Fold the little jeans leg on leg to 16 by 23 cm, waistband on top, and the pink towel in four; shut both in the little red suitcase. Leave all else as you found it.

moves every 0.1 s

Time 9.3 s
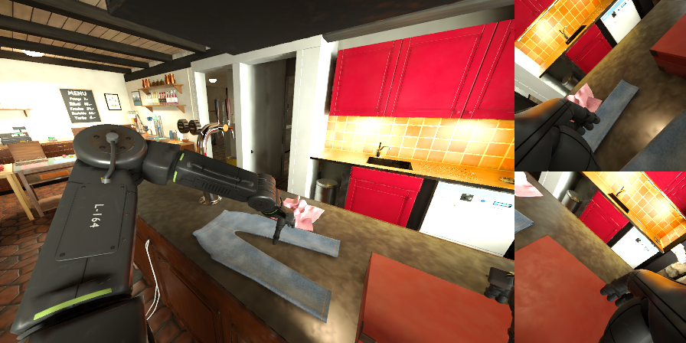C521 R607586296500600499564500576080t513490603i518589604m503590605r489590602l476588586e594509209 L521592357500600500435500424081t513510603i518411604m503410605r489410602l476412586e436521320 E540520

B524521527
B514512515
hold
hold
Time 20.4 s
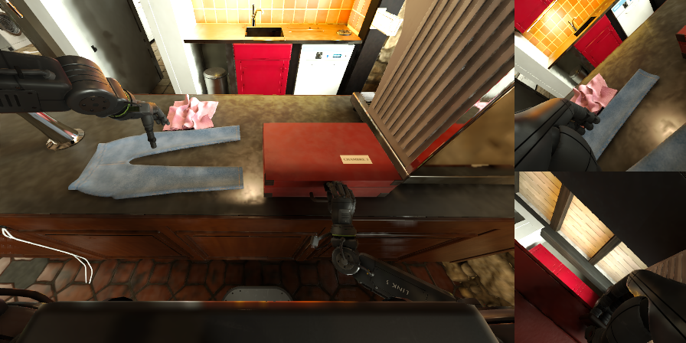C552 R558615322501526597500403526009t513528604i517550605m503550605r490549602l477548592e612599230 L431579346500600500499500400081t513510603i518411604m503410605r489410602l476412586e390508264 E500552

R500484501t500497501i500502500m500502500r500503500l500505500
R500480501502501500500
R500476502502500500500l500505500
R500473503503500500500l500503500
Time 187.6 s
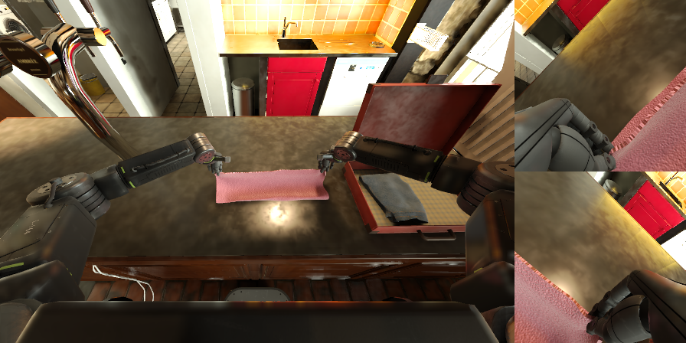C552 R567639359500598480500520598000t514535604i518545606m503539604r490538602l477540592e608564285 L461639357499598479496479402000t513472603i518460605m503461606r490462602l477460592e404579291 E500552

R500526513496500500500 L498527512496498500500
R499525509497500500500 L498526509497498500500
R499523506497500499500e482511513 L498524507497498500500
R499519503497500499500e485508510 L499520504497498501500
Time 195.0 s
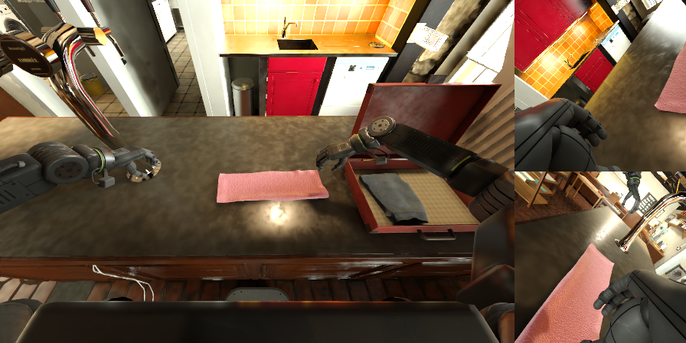C552 R565623348489599500401489504037t512515605i518564606m503564605r489564602l477566591e612565280 L415605334507598516459517411033t513483605i517438605m503438605r490438602l477436592e370551240 E500552

L501500499
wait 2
R500500499
R500504499e498502503 L500504499e500505502
R500512499e499509503 L500511499e500513501
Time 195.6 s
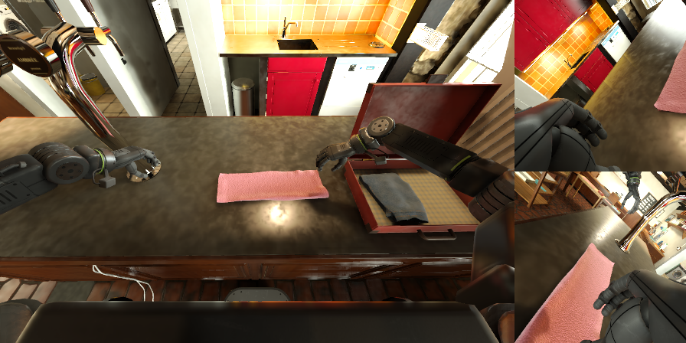C552 R565623348489599500401489504037t512515605i518564606m503564605r489564602l477566591e612565280 L415606334507598516459517411033t513483605i517438605m503438605r490438602l477436592e370551240 E500552

R500521499e499519502 L500521499e500522502
R500528499e498527502 L500528499e500527502
R500531499e498530502 L501532499e500528502
R501530499e498529502 L501530498e500527502
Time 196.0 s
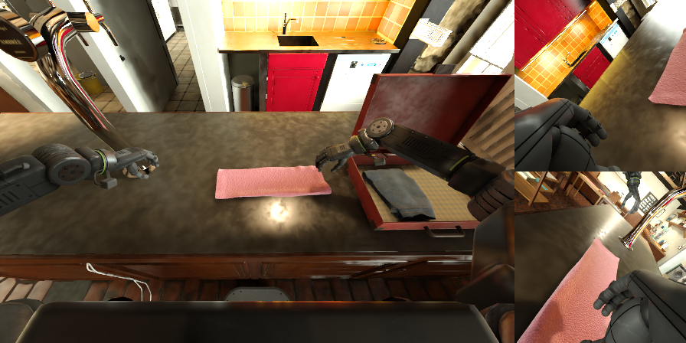C552 R565624348489599500401489504037t512515605i518564606m503564605r489564602l477566591e612564281 L415607334507598516459517411033t513483605i517438605m503438605r490438602l477436592e370550240 E500552

R501527499e499527501 L501527498e500527502
R501525498e499526501 L500524498e500527501
R500521498e500525501 L500520499e500527501
R500513499e500518501 L500513499e500521500
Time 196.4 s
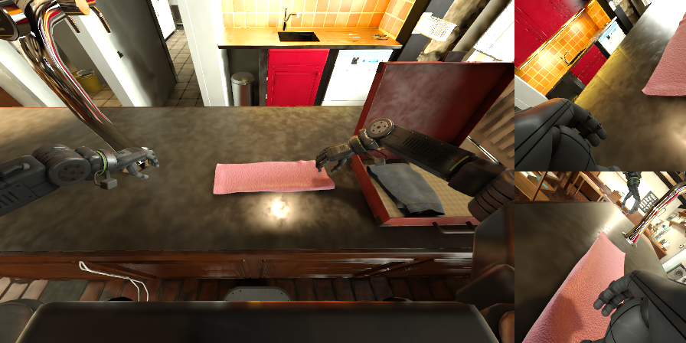C552 R565624348489599500401489504037t512515605i518564606m503564605r489564602l477566591e612565280 L415607334507598516459517411033t513483605i517438605m503438605r490438602l477436592e370552240 E500552

Re500509500
hold
hold
hold
hold
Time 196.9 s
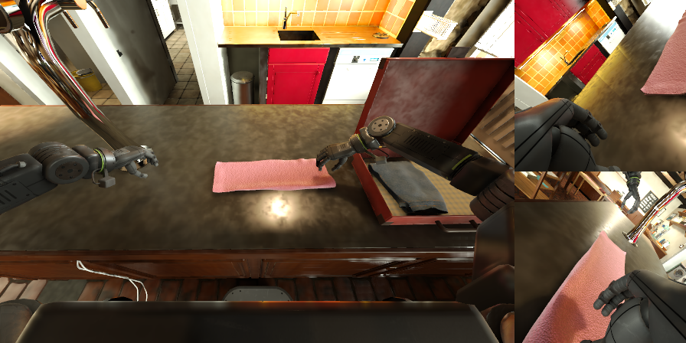C552 R565623348489599501401489504037t512515605i518564606m503564605r489564602l477566591e612564280 L415605334507598516459517411033t513483605i517438605m503438605r490438602l477436592e370551240 E500552

R501502500500499500500
R503504502500498501500
R505508505500496502500
R507510506500494502500
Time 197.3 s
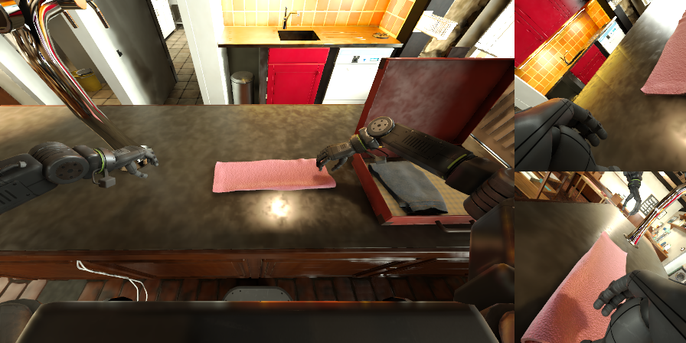C552 R566625349487599500401487501037t512515605i518564606m503564605r489564602l477566591e611565282 L415605334507598516459517411033t513483605i517438605m503438605r490438602l477436592e370551240 E500552

R507512506500494502500
R506513505500493502500
R505514504500494502500
R504513503500494503500
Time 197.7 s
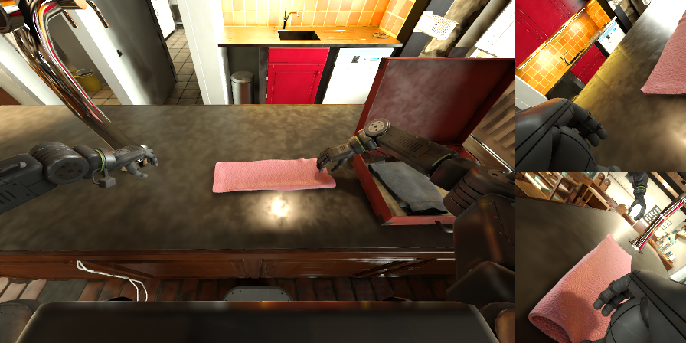C552 R568629351485599499401484493037t512515605i518564606m503564605r489564602l477566591e606569286 L415605334507598516459517411033t513483605i517438605m503438605r490438602l477436592e370551240 E500552

R503514502500496502500
R502514501500497501500
R501513500
R501512499
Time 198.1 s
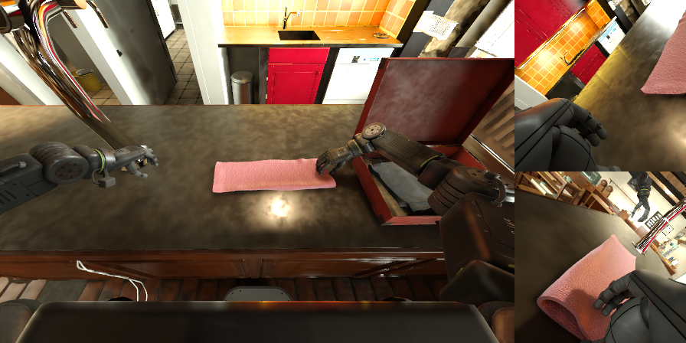C552 R568634352483598498402483490037t512515605i518564606m503564605r489564602l477566591e602572288 L415605334507598516459517411033t513483605i517438605m503438605r490438602l477436592e370551240 E500552

R501509499
R501507499
hold
hold
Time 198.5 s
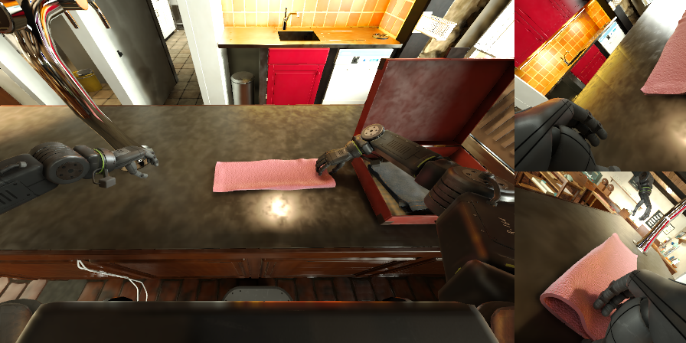C552 R569635353484599498402484490036t512516604i518564606m503564605r489564602l477566591e601573290 L415605334507598516459518411033t513483605i517438605m503438605r490438602l477436592e371551241 E500552

hold
Rt500504500i500494499m500495500r500495500l500494500
hold
Ri500494500m500495500r500495500l500494500
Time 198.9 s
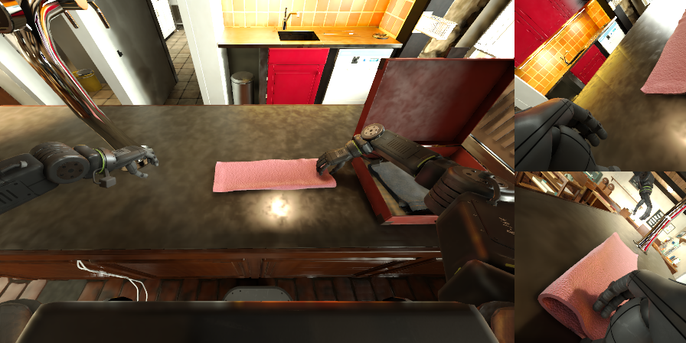C552 R569635353484599498402484490031t513517604i518560605m503561605r489560602l476561591e601573290 L415605334507598516459518411033t513483605i517438605m503438605r490438602l477436592e371552241 E500552

Ri500496500m500495500r500495500l500495500
Ri500496500m500495500r500495500l500495500
Rt500500501i500494500m500495500r500495500l500495500
Rt500499501m500495500r500495500l501495500
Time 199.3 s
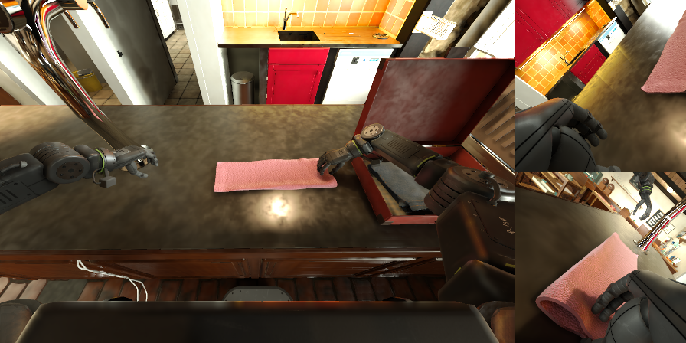C552 R569635353484599498402484490027t513516604i518556606m503556606r489554602l476555592e601573290 L415605334507598516459518411033t513483605i517438605m503438605r490438602l477436592e371552241 E500552

Rt500499500i500494500m500494500r500495500l501495500
Ri500493500m500494500r500495500l500495500
Ri500493499m500494499r500495500l500496500
Ri500492499m500493499r500494500l500496500
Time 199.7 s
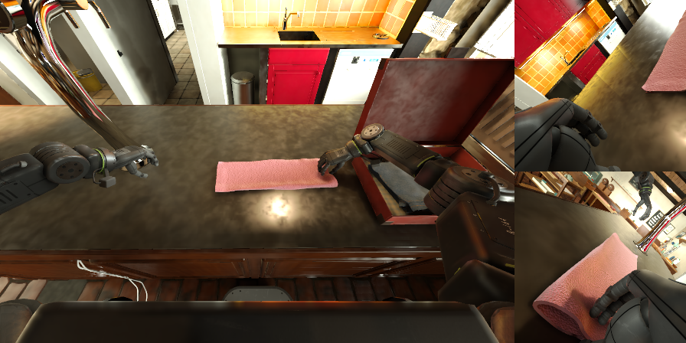C552 R569635353484599498402484490024t513514604i518551606m503552606r489549602l477549592e601573290 L415605334507598516459518411033t513483605i517438605m503438605r490438602l477436592e371552241 E500552

Ri500492499r500494500l500495500
Rm500494499r500494500l500495500
Rt500511499i499493497m500496498r500497500
Rt502529493i499485493m500492496r500498499
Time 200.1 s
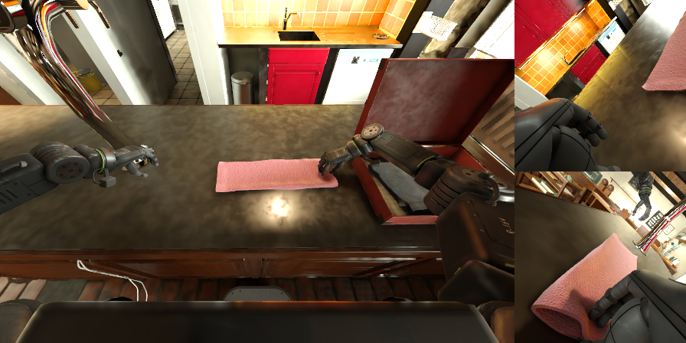C552 R569635353484599498402483490021t513514604i518548606m503549605r489543603l477544592e602573290 L415605334507598516459518411033t513483605i517438605m503438605r490438602l477436592e371552241 E500552

Rt504543482i498477488m501488494r500498499l500499500
Rt505541479i498478488m501488494l500499500
Ri497478489m500489496r500497500l500497500
Rt505532482i497477489l500496500
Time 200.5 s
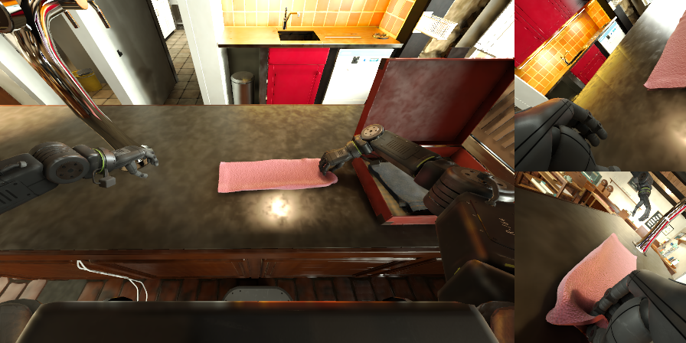C552 R568635353483598498402483490000t513530602i518543605m502541603r489541602l476542592e601573289 L415605334507598516459518411033t513483605i517438605m503438605r490438602l477436592e371551241 E500552

Rt505532481i497476488m501490496r500497500
Rt506534480i497474487m503490496
Rt506536478i496474485m503489495
Ri496474485m503488495
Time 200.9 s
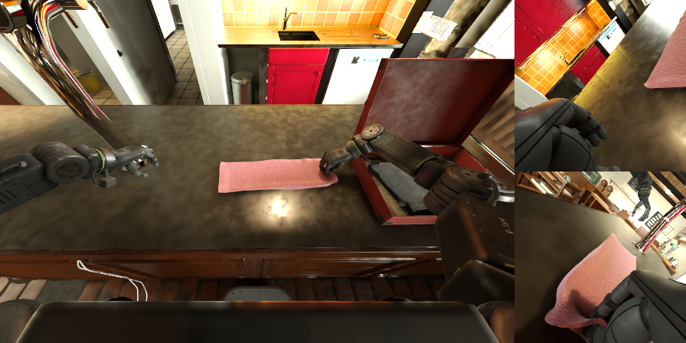C552 R568635353483598498402483490000t513530603i518541605m503539604r489539602l476540592e601573289 L415605334507598516459518411033t513483605i517438605m503438605r490438602l477436592e371551241 E500552

Rt506538477i496475484m503488494
Rm502487494
Rt506538476m502487493
Rt506538476
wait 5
R502503497t505534480i496478487m501490494r500502501l499502501
R502500497500500498500t502516493i499496497m500505499r500508501l497511502
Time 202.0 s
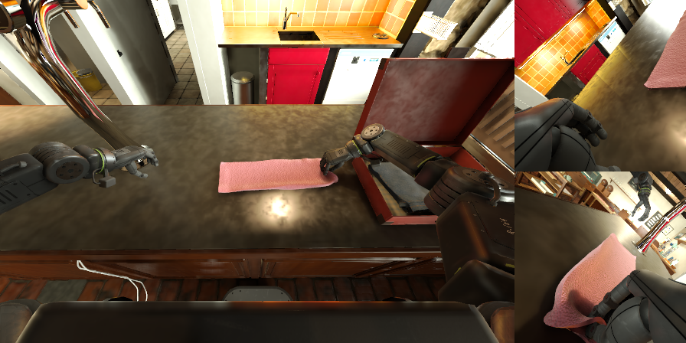C552 R568635353483599498402483490000t513531603i518542605m503540605r489539602l476541592e602573289 L415605334507598516459518411033t513483605i517438605m503438605r490438602l477436592e371551240 E500552

R502498497t500491501i500518502m500521502r500524501l499524501
R501496498500500497500t499481502i500524500m500523501r500523500l501525499
R500494498t499476502i499524499m500521500
R499493499500500497500t499485501i498519497m500518498r501509499
